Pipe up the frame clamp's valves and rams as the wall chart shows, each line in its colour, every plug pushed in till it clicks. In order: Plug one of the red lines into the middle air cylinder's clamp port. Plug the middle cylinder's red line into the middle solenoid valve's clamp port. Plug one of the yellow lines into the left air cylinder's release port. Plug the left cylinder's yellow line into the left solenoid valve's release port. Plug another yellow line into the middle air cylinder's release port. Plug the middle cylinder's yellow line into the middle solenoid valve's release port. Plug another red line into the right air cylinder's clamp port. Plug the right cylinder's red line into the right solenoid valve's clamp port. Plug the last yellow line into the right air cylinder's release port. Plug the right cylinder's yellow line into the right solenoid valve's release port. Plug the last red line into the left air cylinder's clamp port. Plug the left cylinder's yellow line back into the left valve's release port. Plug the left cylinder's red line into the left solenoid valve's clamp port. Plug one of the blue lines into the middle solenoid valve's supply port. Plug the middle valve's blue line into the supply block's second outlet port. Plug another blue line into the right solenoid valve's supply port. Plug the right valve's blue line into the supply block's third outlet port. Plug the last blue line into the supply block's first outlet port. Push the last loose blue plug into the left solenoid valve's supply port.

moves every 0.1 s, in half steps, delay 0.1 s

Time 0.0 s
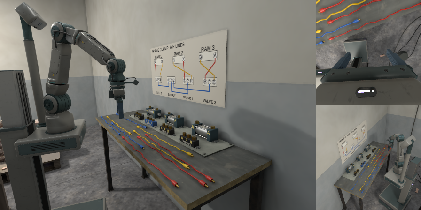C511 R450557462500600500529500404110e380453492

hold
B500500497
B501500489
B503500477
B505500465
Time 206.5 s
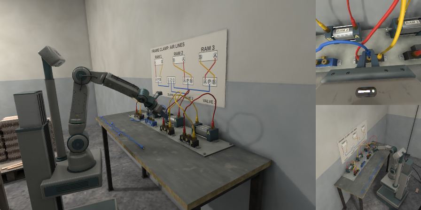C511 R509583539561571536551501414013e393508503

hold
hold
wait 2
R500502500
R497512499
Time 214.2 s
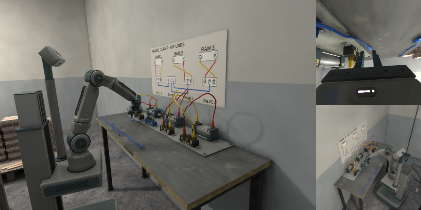C511 R442599615476571567405499467023e403512520

R487510536500502500500
R482514547500504500500
R480518548500504500500
R485522540
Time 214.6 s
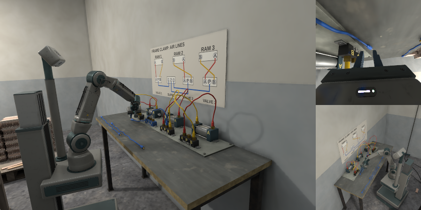C511 R439602622477571567405499469026e405514523

R490524530
R493522519
R495518510
R491512501
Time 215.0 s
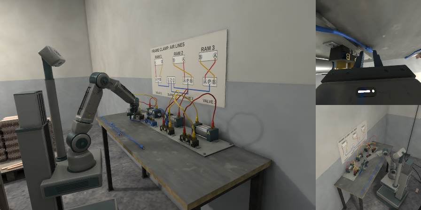C511 R436607628478571567405499470026e407516528

R489508497
R493508497
R499512498500502500500
R502512499
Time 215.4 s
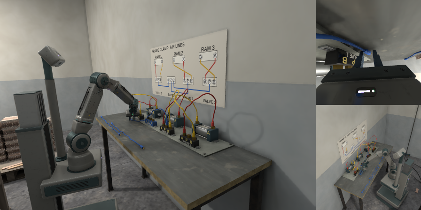C511 R435609628478571567405499470026e408516528

R500508500
R500508500
hold
hold
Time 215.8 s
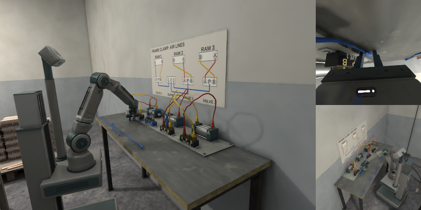C511 R435610628479570568405500470026e408516528

hold
hold
R500508500498500501474
hold
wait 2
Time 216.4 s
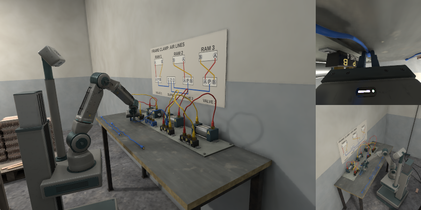C511 R435610628479570568404500470014e408517528

hold
hold
hold
hold
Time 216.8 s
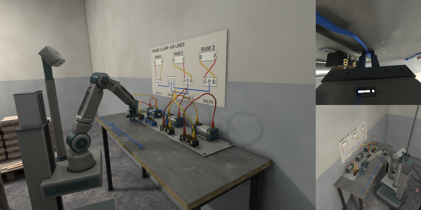C511 R435610628479570568404500471014e408517528

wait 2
R499504498497498499500
R505484490500496496500
R513462483500494488500
R521454477501490476500
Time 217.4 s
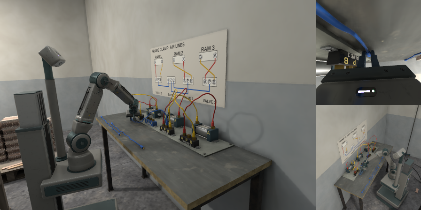C511 R436607627479571568405502469014e407516528

R521464477500484462500
R523474476498480456500
R525476475497478454500
R526480474497476454500
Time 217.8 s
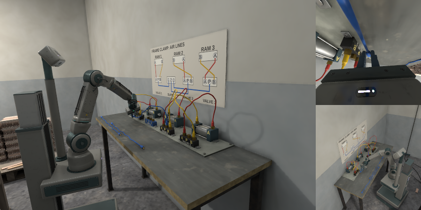C511 R441600622491575566414528457014e401512522

R526480474496476455500
R526482474493478455500
R525482472491478456500
R527484471490476457500
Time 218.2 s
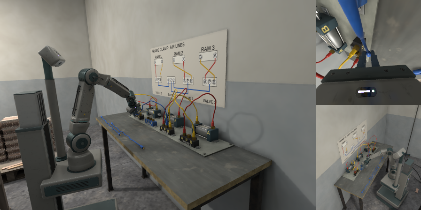C511 R446596616506578562437551442014e396510518

R527484471490476457500
R527484471487476456500
R527484471485476457500
R529486470483476458500
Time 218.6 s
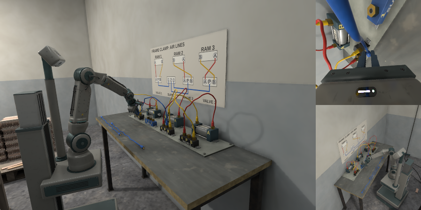C511 R452592610521579558467562428014e391508514

R529486470482476460500
R528486469480476461500
R529486470478476462500
R529486470477476463500
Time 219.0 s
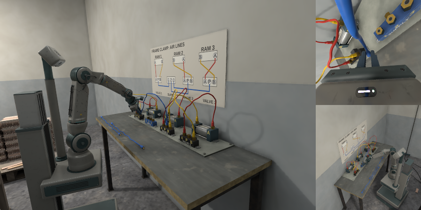C511 R458589604534578553500556417014e388507511

R529486470474476462500
R529486470474478462500
R529486470473478465500
R529486470472478466500
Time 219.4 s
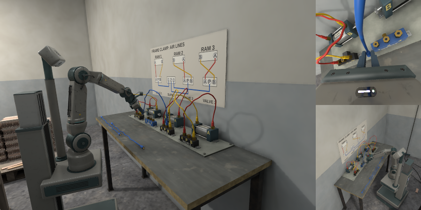C511 R465586597547576545529535411014e385507508

R533486470470478467500
R538484467471480469500
R545484467475484475500
R547490478484490486500
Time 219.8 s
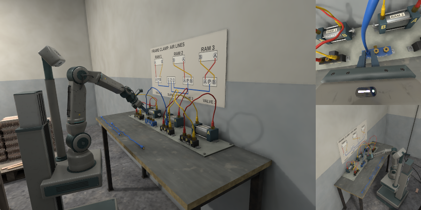C511 R472583591558572538548507413014e384507507

R547498492
R529500498
R509502499
R500498500
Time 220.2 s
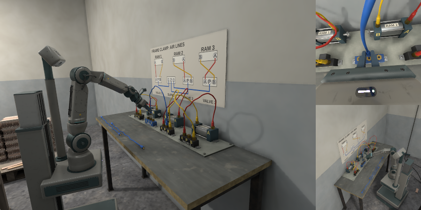C511 R480582589560572536551501414014e387507509

hold
hold
hold
R500500500
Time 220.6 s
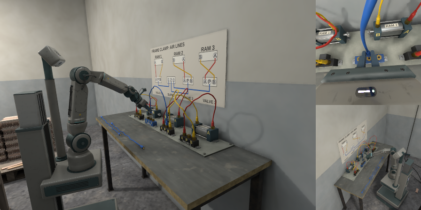C511 R480582589560571536551501414014e387507509

R500502500
R494514499
R490524499
R493526500
R497524499
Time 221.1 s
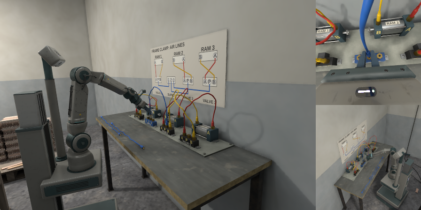C511 R478586589560571536551501414014e387507509

R500518500
R503514501
R503510501
R500508500
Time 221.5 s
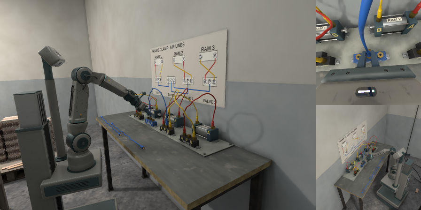C511 R479589589560571536551501414014e389508511

R500506500
hold
R500504500500500500500
hold
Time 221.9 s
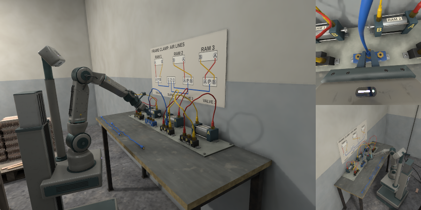C511 R479590589560571537551501414014e389508511

hold
R500512500
R500520500
R500524500
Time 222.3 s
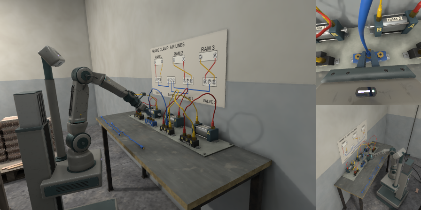C511 R479591589560571537551501414014e389508511

R500524500
R500526500
hold
R500512500
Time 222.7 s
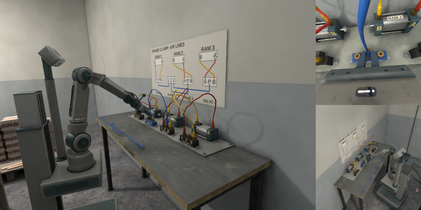C511 R479592589561570538551501414014e389508512

R498504501
R498498501
R498494501
hold
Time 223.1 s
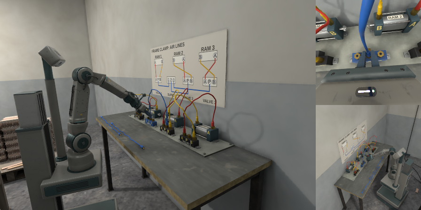C511 R479592589560571536551501414014e389508512

hold
R500500500500500500500
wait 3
R500500500500500500510
hold
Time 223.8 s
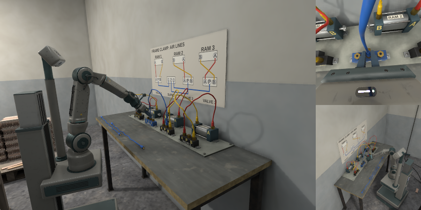C511 R479592589560571536551501414013e389508512

hold
R499500498
hold
R481488488
R459474476
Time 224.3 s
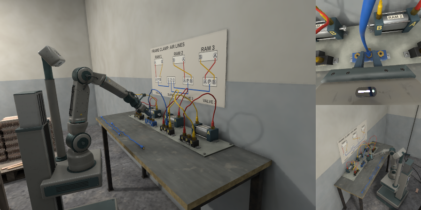C511 R478592589560572536551501414023e389508512

R447470457491496496500
R448480443477490493500
R464492435465486493500
R482500433459482495500
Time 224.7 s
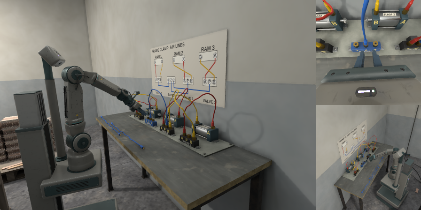C511 R468586579561573531555490417023e380506502

R493508436455480495500
R496510434453480496500
R496510434454480498500
R499510434455480500500
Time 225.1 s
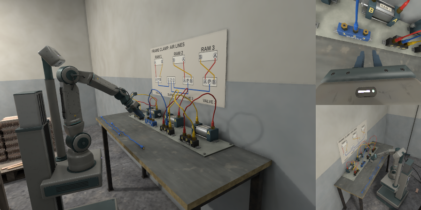C511 R466588564560579515565463434023e375506497

R499510434454480503500
R500510436455480504500
R499510434457478506500
R499510434457478506500
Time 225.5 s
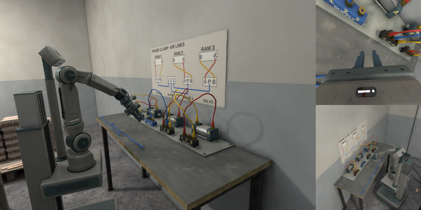C511 R466590550558582498575446461023e374506495

R499510434456480509500
R498510437457480510500
R499508434456480513500
R499508434457480515500
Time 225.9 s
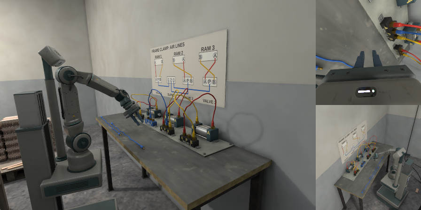C511 R466592536554582480582444492023e374506495

R499510434458478517500
R497510436460480518500
R497508436461480520500
R498508437462480522500
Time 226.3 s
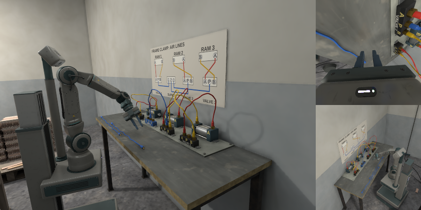C511 R465594522548579463588457522023e375506495

R497510436461482524500
R497510436461482524500
R498510437465482524500
R497510438470486524500
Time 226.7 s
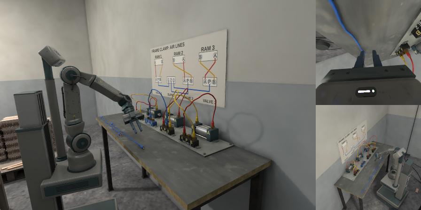C511 R465596508541575447588482544023e378506497

R497514443477490517500
R499514449486494511500
R499508468
R500504488498500501500
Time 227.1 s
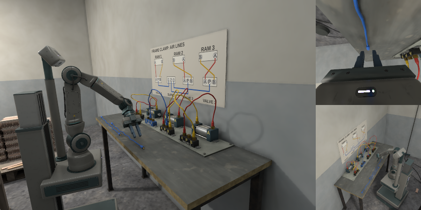C511 R465599496536571440586499551023e380506498

hold
hold
R510508486
R521518470
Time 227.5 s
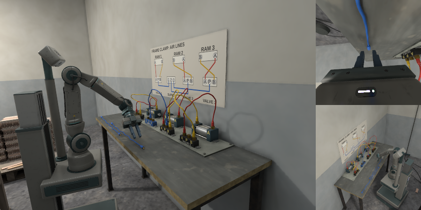C511 R465599496536571439586499551023e380506498

R528524459500498500500
R528526459
R523528465
R516528476
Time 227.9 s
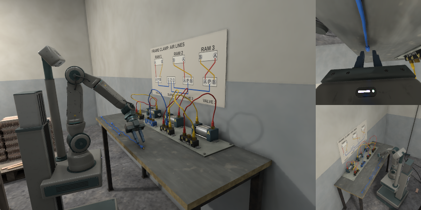C511 R471605487537571440586499552023e384506501

R509524485
R505518490
R502512496
R500510500
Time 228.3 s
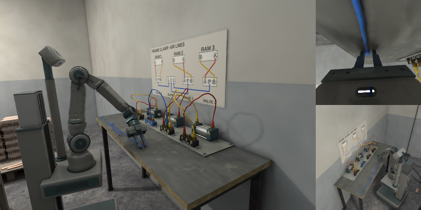C511 R473610484537571440586499552023e389507503

hold
hold
R500508500500500500476
hold
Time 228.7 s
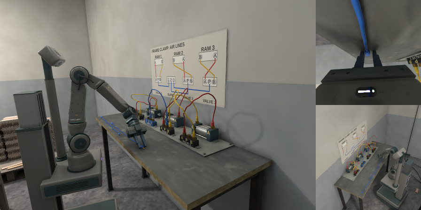C511 R473610484537570439586499552024e390507504

hold
hold
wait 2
R517482501506500499500
R533460500512502493500
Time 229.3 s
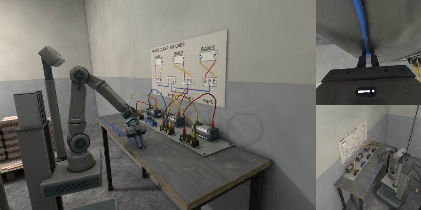C511 R472609484537570439586500551013e390507504

R539450499521510485500
R543456501530514476500
R546466502535518473500
R547470504538520474500
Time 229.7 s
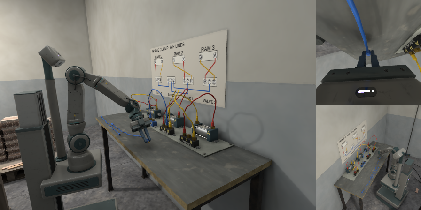C511 R482600484542575449588480542013e386506500

R548472505541520475500
R547474504542520476500
R547478504541520479500
R549478503542522481500
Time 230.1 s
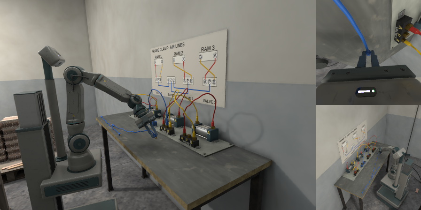C511 R492594485549580465587454518013e385506499

R549478503543522482500
R549478503544522484500
R550480504544522487500
R550480504545522489500
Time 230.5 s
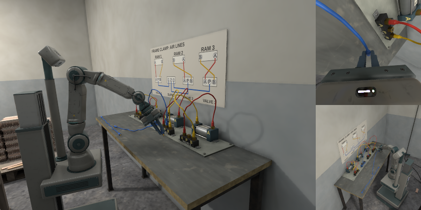C511 R503589486555582483581443487013e389507499

R550478504546522490500
R550478504547522492500
R551480506546522495500
R551480506547522496500
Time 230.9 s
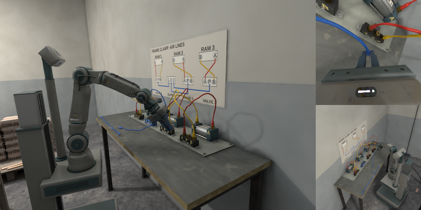C511 R513585486558581501573448455013e396508500

R551482506547522499500
R551484506548522501500
R552488508546522502500
R552490508545522505500
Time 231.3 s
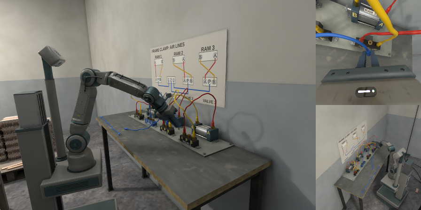C511 R525582487560578519563469429013e406511499

R551496510544520506500
R548504512539516506500e556526496
R541518512529512505500
R532526513518506503500
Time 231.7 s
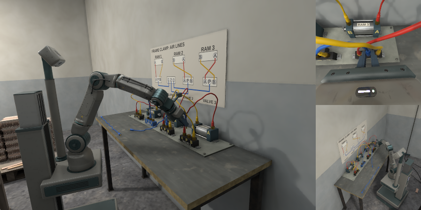C511 R535582490560573534553496415013e418516498

R517518508
R505506504503502501500
hold
hold
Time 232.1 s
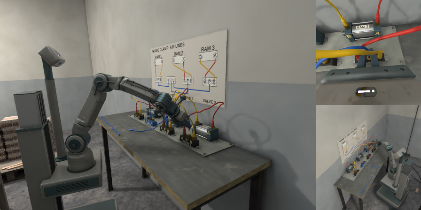C511 R538585491560571536551502414013e423518497

hold
hold
hold
hold
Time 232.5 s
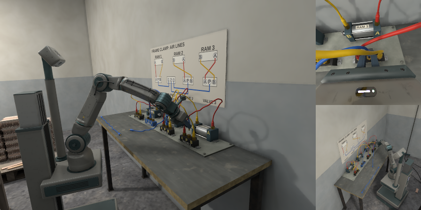C511 R538585491560572536551501414013e423518497

hold
R496512498
R495524496
R496526498
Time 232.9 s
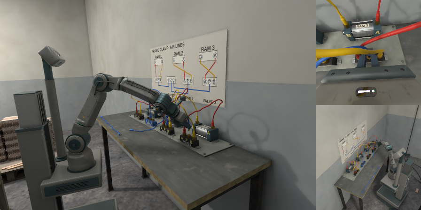C511 R538587491560572536551501414013e423518497

R499522498
R500518500
R503514501
R501510502
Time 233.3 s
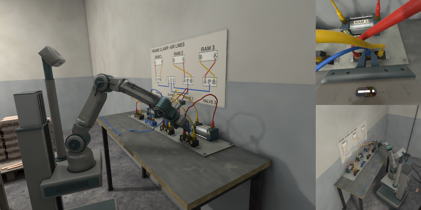C511 R538591491560572536551502414013e424519497

R500508500
hold
hold
hold
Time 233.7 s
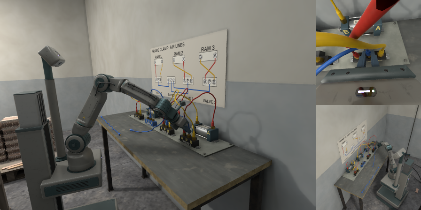C511 R538592491560571536551501414013e425519497

hold
R500512500
R500520500
R500524500
R500524500
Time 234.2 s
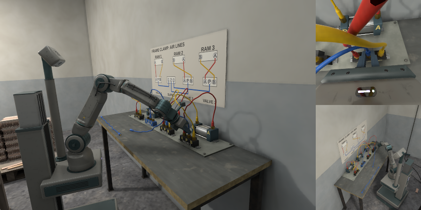C511 R538593491560571536551501414013e425519496

R500526500
hold
R500510500
R500504500
